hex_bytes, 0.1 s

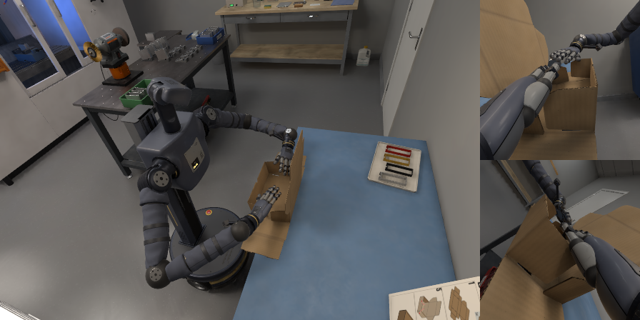R 19 920 655, 54 79 30, 26 -50 83, 27, tips 55 105 74, 26 140 101, 5 153 102, -17 145 97, -39 123 85. L 76 928 896, -43 74 -52, -8 54 84, 30, tips 56 -104 74, 27 -144 96, 4 -154 101, -17 -145 97, -40 -123 85. Base. Camera 1783, -8 67 73, 99 12 0

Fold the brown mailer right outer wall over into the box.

7E17F28367F882F81DB558008008008008008008008008008008008008008008007EE7FE8098117CD82FAFD8008008008008008008008008008008008008007F37F0800800800
